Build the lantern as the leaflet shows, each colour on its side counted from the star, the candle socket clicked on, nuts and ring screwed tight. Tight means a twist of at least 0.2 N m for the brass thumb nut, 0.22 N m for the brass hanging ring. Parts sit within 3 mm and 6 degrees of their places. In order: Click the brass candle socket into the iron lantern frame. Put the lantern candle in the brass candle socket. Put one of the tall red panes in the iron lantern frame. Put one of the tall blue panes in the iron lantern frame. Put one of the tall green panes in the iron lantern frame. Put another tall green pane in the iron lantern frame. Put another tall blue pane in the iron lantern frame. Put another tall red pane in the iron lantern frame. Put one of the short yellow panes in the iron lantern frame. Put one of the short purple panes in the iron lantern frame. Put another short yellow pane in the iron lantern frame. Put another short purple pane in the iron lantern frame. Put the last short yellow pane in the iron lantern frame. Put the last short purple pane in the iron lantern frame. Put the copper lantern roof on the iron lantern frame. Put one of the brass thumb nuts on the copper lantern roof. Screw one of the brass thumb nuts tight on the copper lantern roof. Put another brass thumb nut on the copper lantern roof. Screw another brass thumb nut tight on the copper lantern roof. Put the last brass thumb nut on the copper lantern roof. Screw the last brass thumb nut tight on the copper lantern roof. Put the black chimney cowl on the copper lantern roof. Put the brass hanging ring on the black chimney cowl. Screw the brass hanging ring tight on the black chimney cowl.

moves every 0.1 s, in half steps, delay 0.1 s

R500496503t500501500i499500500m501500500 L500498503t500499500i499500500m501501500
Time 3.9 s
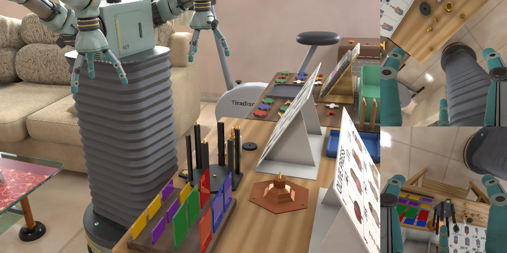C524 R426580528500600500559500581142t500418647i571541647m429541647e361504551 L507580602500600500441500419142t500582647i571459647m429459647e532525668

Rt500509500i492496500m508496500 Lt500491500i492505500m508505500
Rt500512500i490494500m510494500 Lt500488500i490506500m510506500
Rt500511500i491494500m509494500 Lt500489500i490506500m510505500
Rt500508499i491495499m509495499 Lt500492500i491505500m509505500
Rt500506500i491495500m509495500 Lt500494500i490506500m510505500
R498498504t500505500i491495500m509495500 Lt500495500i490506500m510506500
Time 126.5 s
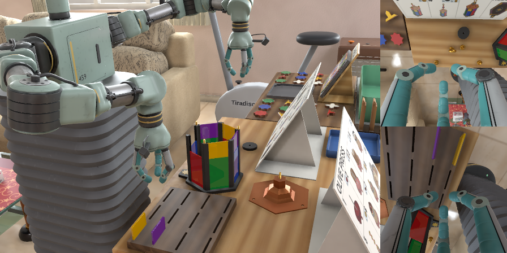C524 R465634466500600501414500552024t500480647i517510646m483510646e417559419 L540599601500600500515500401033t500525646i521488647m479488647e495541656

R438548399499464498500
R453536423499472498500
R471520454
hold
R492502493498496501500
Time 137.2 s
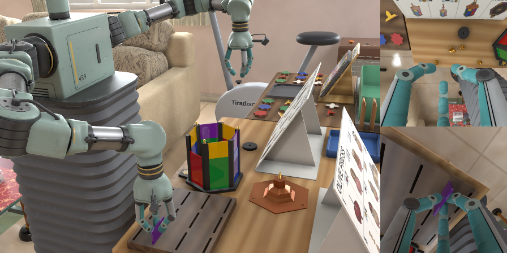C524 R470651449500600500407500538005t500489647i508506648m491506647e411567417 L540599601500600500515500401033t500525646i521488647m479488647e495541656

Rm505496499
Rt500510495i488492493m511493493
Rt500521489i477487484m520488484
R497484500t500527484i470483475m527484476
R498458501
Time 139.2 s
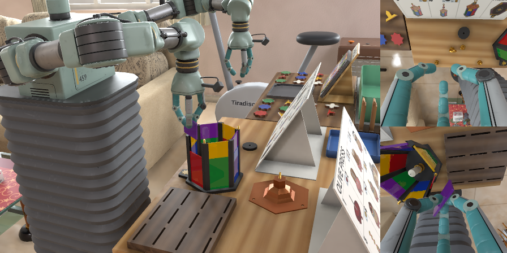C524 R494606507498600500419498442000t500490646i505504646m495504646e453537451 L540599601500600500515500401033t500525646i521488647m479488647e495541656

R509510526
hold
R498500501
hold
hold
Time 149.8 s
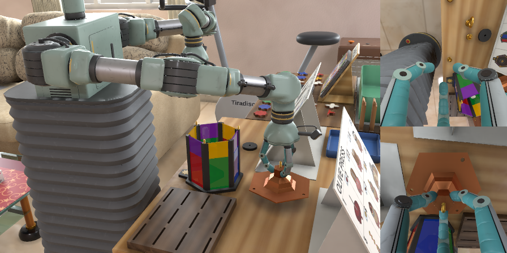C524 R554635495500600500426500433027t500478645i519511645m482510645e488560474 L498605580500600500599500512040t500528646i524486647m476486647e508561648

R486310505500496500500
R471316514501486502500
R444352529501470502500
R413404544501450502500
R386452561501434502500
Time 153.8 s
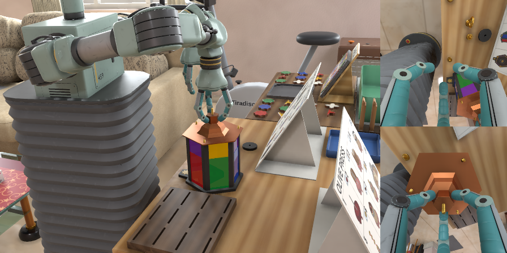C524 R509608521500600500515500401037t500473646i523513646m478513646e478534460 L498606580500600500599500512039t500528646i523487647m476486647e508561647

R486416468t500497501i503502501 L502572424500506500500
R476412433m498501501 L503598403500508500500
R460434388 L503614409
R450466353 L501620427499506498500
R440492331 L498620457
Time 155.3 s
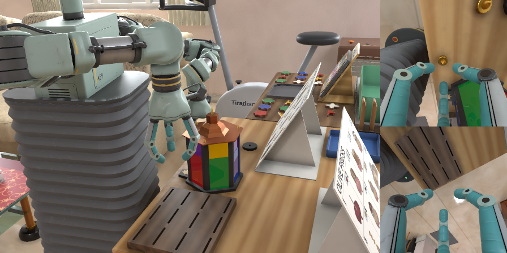C524 R481599439500600501515501401044t500470647i526515647m474515647e417536413 L499646561500600500600500507038t500527646i523486647m477487647e509587631

R489498471
hold
hold
hold
hold
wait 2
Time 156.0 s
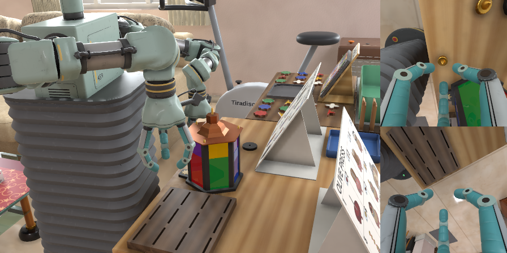C524 R481599437500600500515500401044t500470647i526515647m474515647e414537412 L499646561500600500600500507038t500527646i523486647m477487647e509587631

R501496504 L499498506
hold
hold
R498496504
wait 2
L497520502
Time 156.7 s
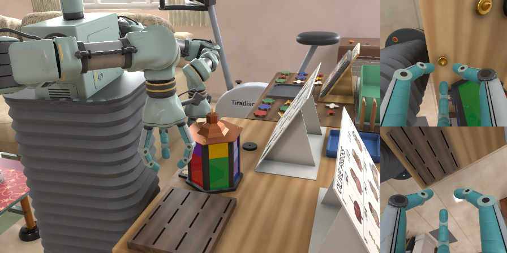C524 R481599437500600500515500401044t500470647i526515647m474515647e415537412 L499646562500600500600500507038t500527646i523486647m477487647e509587631

L497544502
L495564504
L495570504
L496560505
L497548502500500500500
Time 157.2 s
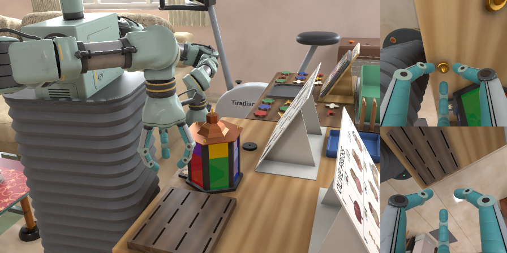C524 R481599437500600500515500401044t500470647i526515647m474515647e415537412 L498657562500600500600500507038t500527646i523486647m477487647e507594632

L497530502
hold
hold
Lt500496500i497502500m503502500
Lt500490500i496502500m508505500
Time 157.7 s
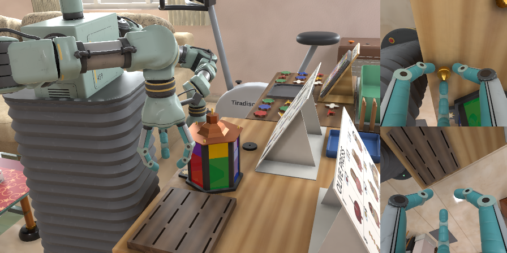C524 R481599437500600500515500401044t500470647i526515647m474515647e415537412 L498660562500600500600500507035t500525647i523487646m477487646e506596632

Lt500495500
Lt500495500i496502500m504502500
R500496503 Lt500497500i496502500m503502500
Li496502500
Li496503500m502501500
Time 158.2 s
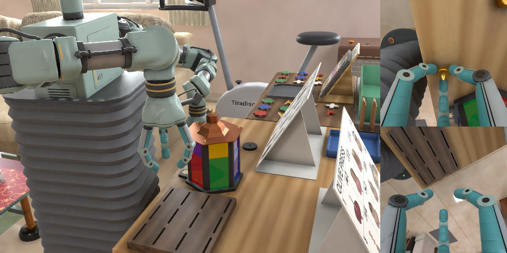C524 R481599437500600500515500401044t500470647i526515647m474515647e415537412 L498660562500600500600500507023t500519647i518489646m483490647e506596632

Lt500496498i496503498m505503498
Lt500488494i486508492m515509491
Lt500481490i478513486m523513485
L498504504t500483491i480511488m521512487
Lt500483492i480512488m521513487
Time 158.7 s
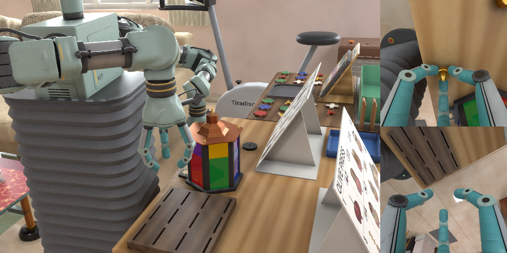C524 R481599437500600500515500401044t500470647i526515647m474515647e415537412 L499661562501600500600499507018t500517645i516491645m486491645e506596632

Lt500482491i479512487m522513486
Lm522514486
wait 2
L495476504
L495446504
L498398501
L498362501
L499338498500492500500t500483491m521513486
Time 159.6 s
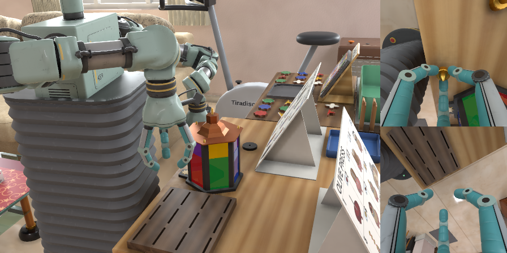C524 R481599437500600500515500401044t500470647i526515647m474515647e415537412 L498652562500600500600500507018t500517645i516491645m486492645e509589631

L497330492500480500500
L495348474500450500500t500483492i480511488m520513487
L496372454501418502500
L495400439501390502500
L496418431501376502500e521472410
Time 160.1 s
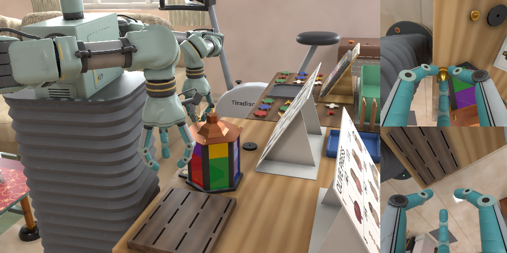C524 R481599437500600500515500401044t500470647i526515647m474515647e415537412 L498622557500600500594500535018t500517646i516491645m486492645e515575622

L494430428500370500500t500484492i481511489m519513488e519462414
L493438426500370500500e516454417
L494446430499380498500t500485493i482510490m518512489
L494454438500392500500
L495464449500416500500i483510490
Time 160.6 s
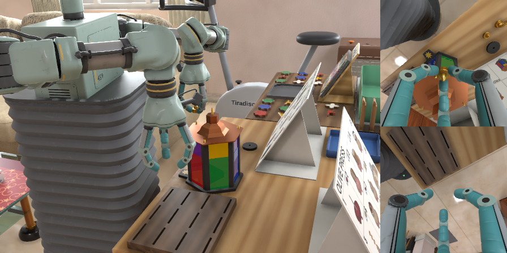C524 R481599437500600500515500401044t500470647i526515647m474515647e415537412 L497609541500600500528500596019t500517646i516491645m485492645e518568606

L496474464500438500500t500486493i483509491m517511490
L497484480499464498500
L498490491499482498500i484509491
hold
hold
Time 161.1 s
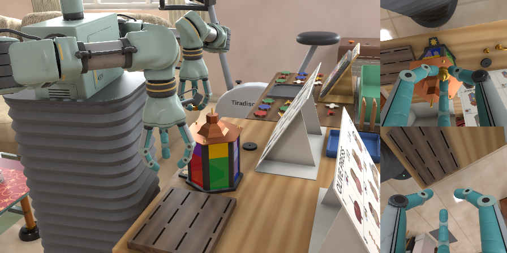C524 R481599437500600500515500401044t500470647i526515647m474515647e415537412 L497606536500600500501500600019t500517646i516490645m485492646e517567600

Li485509492m516510490
hold
L500508503
L498526504
L498542504t500489494i487507493m514509492
L499548506t500490495i489506494m512508493
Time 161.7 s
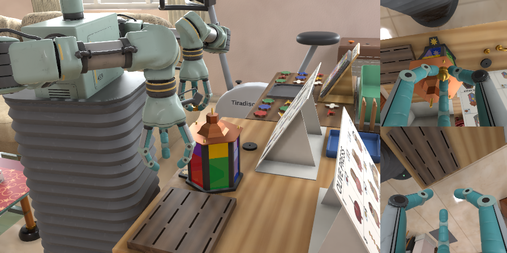C524 R481599437500600500515500401044t500470647i526515647m474515647e415537412 L497608536500600500500500600019t500517646i516491645m485492646e517570600

L498544504t500491496i490506495m511507494
L500536503i491505496m510507495
L500528503t500491496
L500524503
L498518504
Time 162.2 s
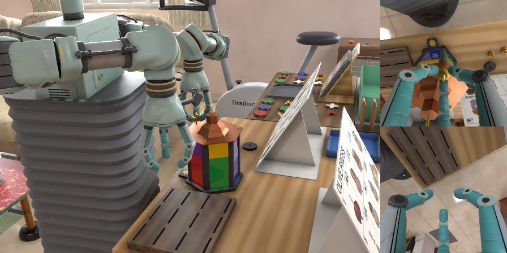C524 R481599437500600500515500401044t500470647i526515647m474515647e415537412 L497616537500600500500500600019t500518646i516490646m485492646e516575601

L497510502t500492497i491505496m510507495
Lm509507495
Li492505496
hold
Lt500493497i493504497m509506496
L498502504500506500500m508506496
L498502501500546500500
L498500501500590500500
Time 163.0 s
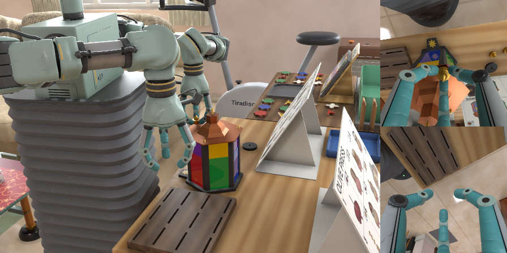C524 R481599437500600500515500401044t500470647i526515647m474515647e415537412 L497617536500600500502500600020t500518646i516490645m485492646e516576601

L498500501500628500500i494505497m508505496
L498500501501644502500m509505496
L500500503501650502500
L500500503501652502500
L498500504500654500500
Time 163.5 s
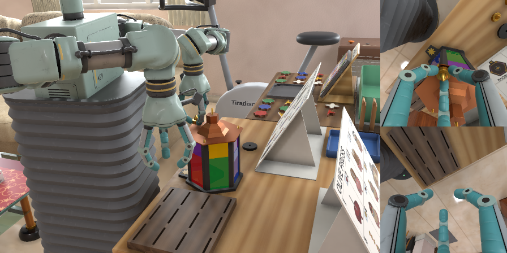C524 R481599437500600500515500401044t500470647i526515647m474515647e415537412 L497617536500600500577500564020t500518646i516490646m485492646e518566603

L498500504500654500500
L498500504500654500500e501462502
L498502504501654502500
L500500503501652502500
L500500503501652502500
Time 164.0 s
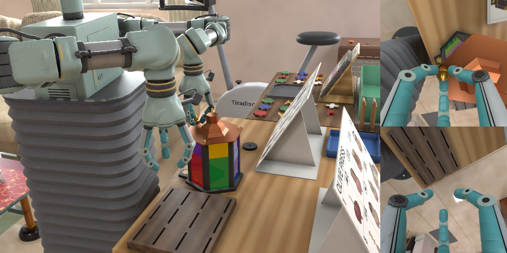C524 R481599437500600500515500401044t500470647i526515647m474515647e415537412 L497617536500600500594500466020t500518646i516490646m484492646e518557603

L500500503500652500500
L501500504498654501500
L500500503498654501500
L501500504500652500500
L500500503500652500500
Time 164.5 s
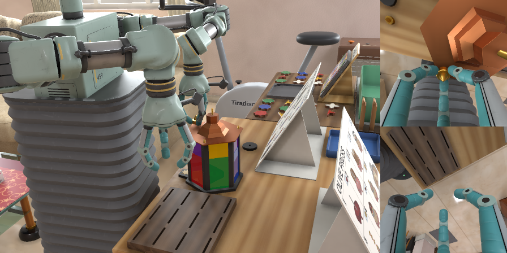C524 R481599437500600500515500401044t500470647i526515647m474515647e415537412 L497617536500600500518500402020t500518646i516490645m484492646e518548603

L500500503500652500500
L500500503500652500500
L500500503500654500500t499493497i494506497m510505495
L500500503500654500500
L500500503500654500500
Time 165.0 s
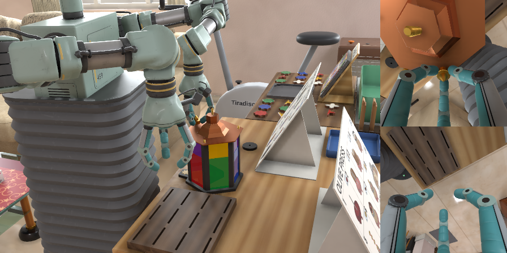C524 R481599437500600500515500401044t500470647i526515647m474515647e415537412 L497617536500600500425500434020t500518646i516490645m484492646e516541601

L501500502500652500500t499492497m511505495
L501500502500652500500
L501500502500652500500i493505497
L498500501500646500500t499493497i495504497m508504496
L498498501500608500500t500498499i498501499m503501499
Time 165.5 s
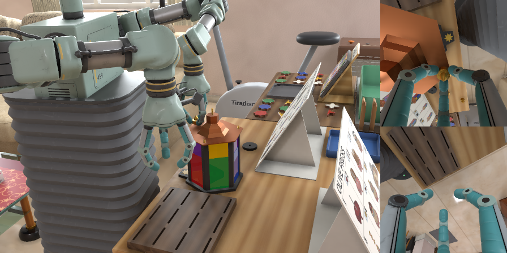C524 R481599437500600500515500401044t500470647i526515647m474515647e415537412 L497618537500600500405500531020t500518646i516491646m485492646e515534600

L498494501500554500500t500501500i501500500m499500500
L498484501500476500500t500502500i502499500m498499500
L498476501500410500500t500503500i503499500m498499500
L500476503500364500500i502499500
L498484504499344498500i500499500m498499500e506528508
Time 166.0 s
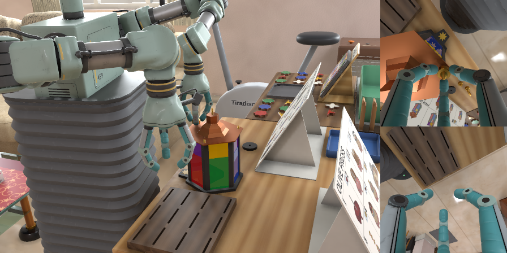C524 R481599437500600500515500401044t500470647i526515647m474515647e415537412 L497615536500600500404500528026t500522646i519489646m482491646e515533600

L498492504499338498500t500501500i500500501m498498500
L498496504500336500500t500501500i501499500
L500496503500336500500t500501500i501500500
L498498501500336500500t500501500i501499500
L498498501499336498500m499499500
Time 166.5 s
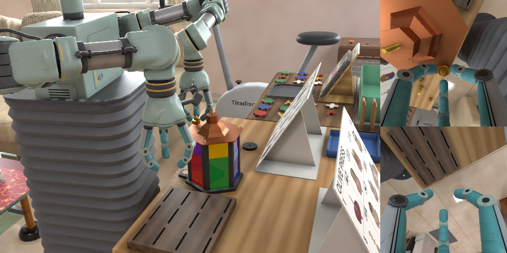C524 R481599437500600500515500401044t500470647i526515647m474515647e415537412 L497614536500600500432500426029t500523646i520489646m481489646e516539602

L497498502499336498500
L497498502499336498500
L497498502500336500500
L500498503500336500500
L500498503500336500500
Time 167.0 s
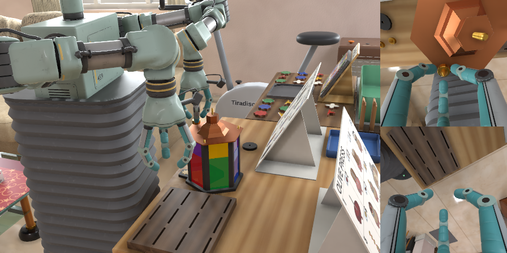C524 R481599437500600500515500401044t500470647i526515647m474515647e415537412 L497614536500600500537500407030t500523646i520488646m480488646e517547603

L500498503500336500500
L497498502500336500500
L497498502500334500500
Re506500501 L498498501502334499500e502554496
L498498501502336499500
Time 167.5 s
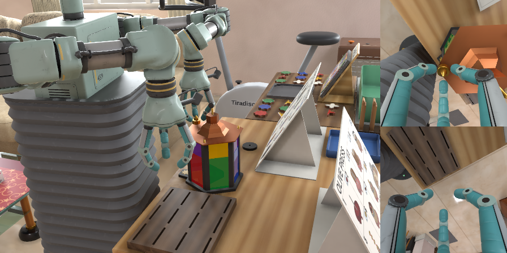C524 R481599437500600500515500401044t500470647i526515647m474515647e415537412 L497614536500600500598500482030t500523646i520488646m480488646e518555604

L498500501500336500500
L497502502499336498500
L497506502499336498500
L497512502500336500500
L500516503500344500500t500496500i498502500m502502500
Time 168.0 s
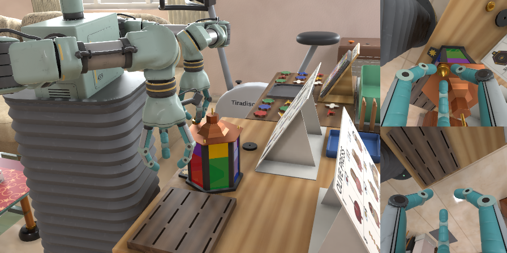C524 R481599437500600500515500401044t500470647i526515647m474515647e415537412 L497615536500600500559500581030t500523646i520488646m480488646e518567603

L500514503500386500500i497502500m503502500
L500508503500434500500t500496500
Lt500499500i500500501m500499500
Lt500495498i494504497m506504497
Lt500490496i488507494m512507494
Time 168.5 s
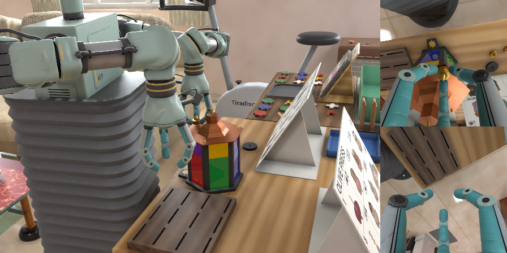C524 R481599437500600500515500401044t500470647i526515647m474515647e415537412 L497617536500600500501500600024t500519646i518490647m482489646e517573602

L498498501500508500500t500493497i491505495m509505496
L498498501500550500500t500493497i491505496
L498498501500598500500t500491496i490506495m509505496
L498498501500638500500t500490495i488507494m511506495
L498498501500656500500i489507494m511505495
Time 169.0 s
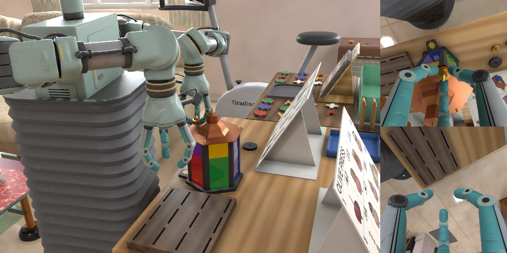C524 R481599437500600500515500401044t500470647i526515647m474515647e415537412 L497617536500600500530500595020t500518646i516490645m485492645e517569602

L498496504500662500500t500489495i488508493m512506494e505450506
L498496504498664501500t500488494i486510492m514507493
L498498504498664501500t500487494i484511491m516508492
L500498503500664500500
L500496503500664500500
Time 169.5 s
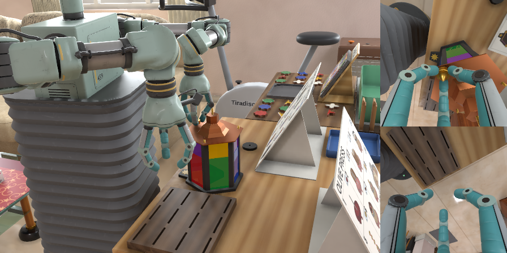C524 R481599437500600500515500401044t500470647i526515647m474515647e415537412 L497618536500600500599500516019t500517645i516490645m485491645e518559603

L500496503500664500500i486510492
L500498503500664500500
L498498504500664500500t500488495i487510492m515507492
L498498504500664500500t500489495i487510493
L500498503500664500500i488510493m514507493
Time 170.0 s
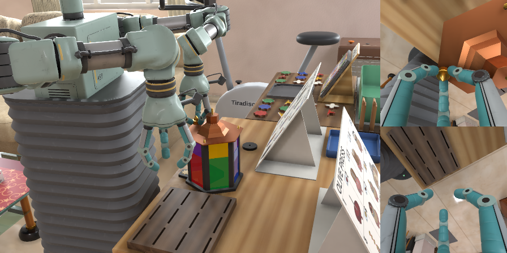C524 R481599437500600500515500401044t500470647i526515647m474515647e415537412 L497618536500600500557500418019t500517646i515490645m485491645e518549603

L500498503500664500500t500489495
L501498504500664500500t500490495i489509493m513506493
L501498504500664500500i489509494
L500498503500664500500
L501498502500664500500i489508494
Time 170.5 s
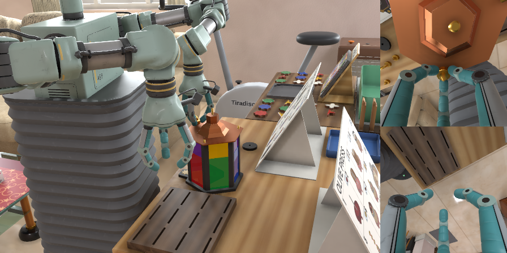C524 R481599437500600500515500401044t500470647i526515647m474515647e415537412 L497618536500600500451500413019t500518646i516491645m485492645e516540601

L501498502500666500500t500488495i488508494
L501498502500666500500
L501498502500664500500
L500498503500664500500
L500498503500656500500
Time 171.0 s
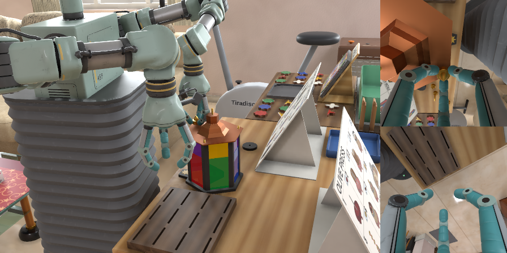C524 R481599437500600500515500401044t500470647i526515647m474515647e415537412 L497618536500600500400500507019t500518646i516491646m485492645e515534600

L500498503500616500500t500489495i489508494m512505494
hold
hold
L498498501500508500500t500492497i492507496m508504496
Lt500494497i494505497m506503497
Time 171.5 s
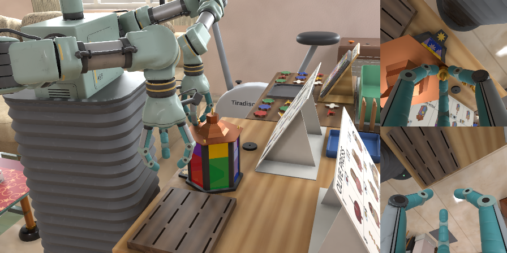C524 R481599437500600500515500401044t500470647i526515647m474515647e415537412 L497618537500600500422500563019t500518646i516491646m485491645e514531599

hold
Li494505497
Lt500497499i497503499m503501499
Lt500499500i499500500m501500500
Lt500501500i501499500m499499500
Lt500503500i502499500m498499500
Li502499500
Lm499499500
Lt500501500
Lt500501500i501499500m498499501
L498490504500474500500t500501500m498499501
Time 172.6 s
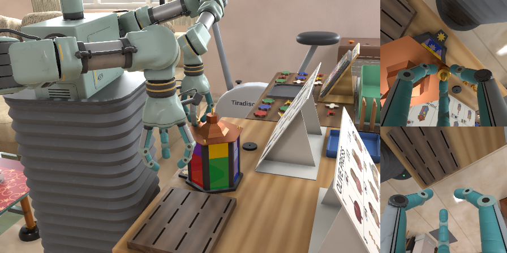C524 R481599437500600500515500401044t500470647i526515647m474515647e415537412 L497618536500600500423500564027t500522646i519490646m482490645e514531599

L500480503500426500500t500501500i501499500m498499501
L500476503500380500500e504514509
L498480501500350500500t500501500
L497490502500340500500
L497494502500336500500
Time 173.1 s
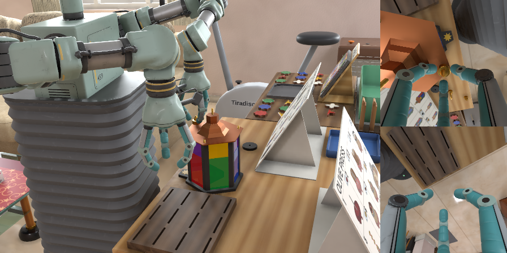C524 R481599437500600500515500401044t500470647i526515647m474515647e415537412 L497615536500600500400500496030t500523646i520489646m480489646e515534601

L500498503499336498500
L500498503499336498500
L500498503499336498500
L497498502500336500500
L497498502500336500500
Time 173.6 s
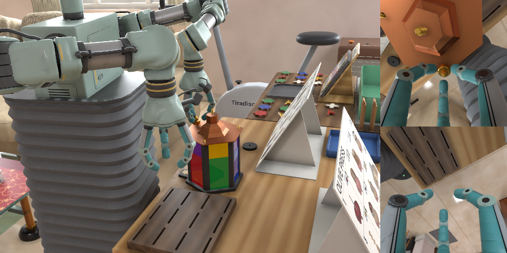C524 R481599437500600500515500401044t500470647i526515647m474515647e415537412 L497615536500600500460500408030t500524646i520489646m480489646e516540602

L497498502500336500500
L498498501500334500500
L500498503500334500500
L500498503500336500500
L498498504500336500500
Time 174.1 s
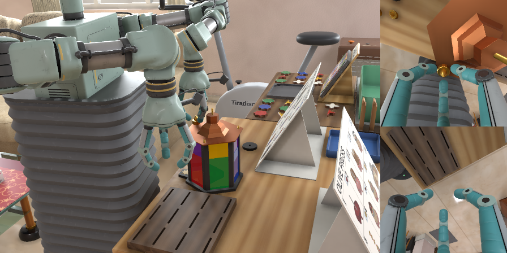C524 R481599437500600500515500401044t500470647i526515647m474515647e415537412 L497615536500600500574500432030t500524646i520489646m480489646e517547603

L497498502502336499500
L497498502502336499500
L498498501502336499500
Re506502501 L498498501499336498500e500556497
L498500501499336498500
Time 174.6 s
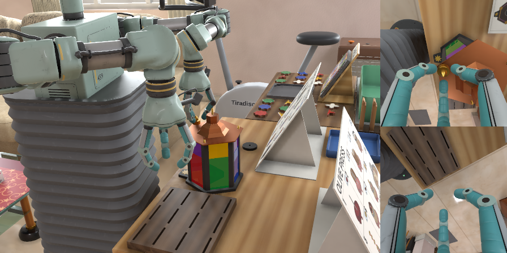C524 R481599437500600500515500401044t500470647i526515647m474515647e415537412 L497615536500600500593500537030t500524646i520489646m480489646e518556603

L497504502500336500500
L498508504500336500500
L500514503500336500500
L498516501500362500500t500495500i496502500m504502500
L497512502500410500500
